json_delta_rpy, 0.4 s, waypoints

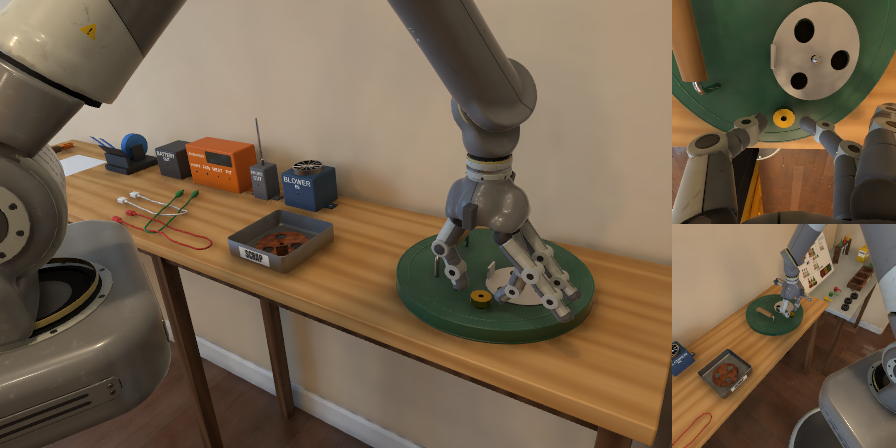R 615 -5 944, 0 0 -100, 41 -91 0, 42, tips 0 -34 176, 30 119 162, 0 31 178, -30 125 157. Camera 146 -482 1379, 39 81 -44, 88 -47 -8

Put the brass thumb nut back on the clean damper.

{"arm": {"position": {"x": -0.1, "y": 0.1, "z": -15.4}, "thumb": {"thumb_x": 0.0, "thumb_y": -0.2, "thumb_z": -0.1}, "index": {"index_x": 0.0, "index_y": 5.6, "index_z": -5.6}, "middle": {"middle_x": 0.0, "middle_y": 0.2, "middle_z": -0.1}, "ring": {"ring_x": 0.0, "ring_y": 0.1, "ring_z": -0.1}}}
